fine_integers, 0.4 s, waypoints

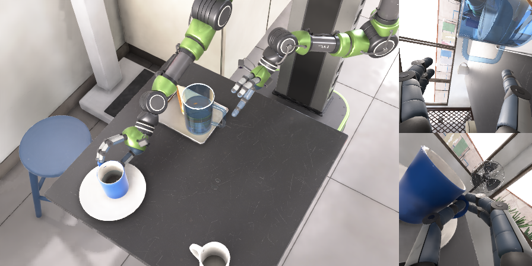R 888 -274 83, 96 -28 3, -20 -58 79, 0, tips 0 -8 145, 12 8 146, -12 10 146. L 520 -35 132, 98 -12 -12, -14 -10 -99, 126, tips 0 79 143, 12 -67 146, -12 -67 147. Camera 1285 346 1212, -46 -32 -83, -54 84 -2
88800,-27360,8309,16706,5369,15013,0,0,-797,14452,1152,804,14596,-1151,1011,14562,51964,-3456,13194,-13337,13399,-13130,12610,0,7882,14346,1152,-6652,14635,-1152,-6651,14651

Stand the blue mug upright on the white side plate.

88747,-27372,8256,16546,5589,14823,0,0,1233,13356,1152,-682,13835,-1151,-1270,13274,50808,-1729,14881,-13331,13396,-13109,11669,0,6721,14570,1151,-6623,14641,-1152,-6717,14653
